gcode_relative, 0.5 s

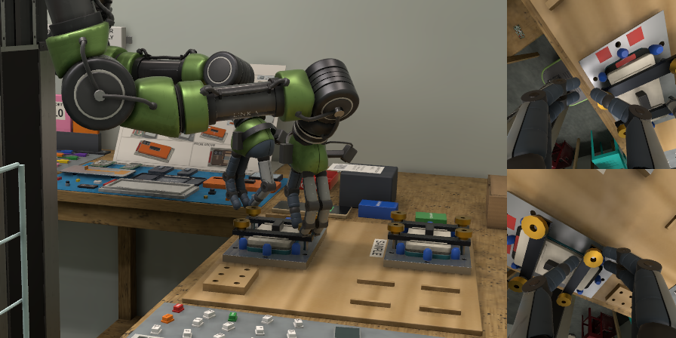R 425 45 66, 0 0 -100, 60 -80 0, 35, tips 0 -27 146, 12 24 146, -12 25 146. L 306 152 64, -1 0 -100, 83 -56 -1, 15, tips 0 7 139, 12 -24 146, -12 -25 146. Base. Camera 667 -1225 411, -25 95 -20, 97 26 3

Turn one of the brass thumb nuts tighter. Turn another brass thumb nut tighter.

T1 G91 G1 X-2.2 Y3.2 Z0.5 A0.1 B0.1 C0.0 S32.1
T1 M100 (thumb) 0.0 2.3 -0.9
T1 M100 (index) 0.0 -1.2 0.6
T1 M100 (middle) 0.0 -1.4 0.7
T2 G91 G1 X5.9 Y-6.7 Z1.5 A0.0 B0.0 C0.0 S52.5
T2 M100 (thumb) 0.0 8.5 0.1
M100 (base) 0.5 -1.2 -0.2
